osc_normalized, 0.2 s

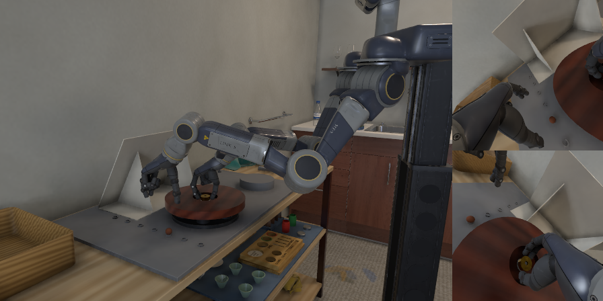R 569 117 82, 0 0 -100, 99 -11 0, 32, tips 13 23 124, 24 70 125, 6 70 125, -10 40 59, -22 39 53. L 642 300 137, 0 0 -100, -95 32 0, 92, tips 15 7 124, 24 -101 126, 6 -101 125, -10 -40 66, -22 -39 60. Base. Camera 269 1131 455, 22 -96 -20, -97 -22 1

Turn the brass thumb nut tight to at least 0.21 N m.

[0.000, 0.003, 0.029, 0.011, 0.000, 0.288, 0.25, 0.007, -0.002, 0.000, 0.000, 0.000, 0.000, 0.000, 0.000, 0.000, 0.000, -0.007, 0.005, -0.005, 0.004, 0.022, 0.000, 0.000, 0.000, 0.000, 0.000, 0.000, -0.93, 0.000, 0.000, 0.000, 0.000, 0.000, 0.000, 0.000, 0.000, 0.000, 0.000, 0.000, 0.000, 0.000, 0.000, 0.000, 0.000, 0.000, 0.000]
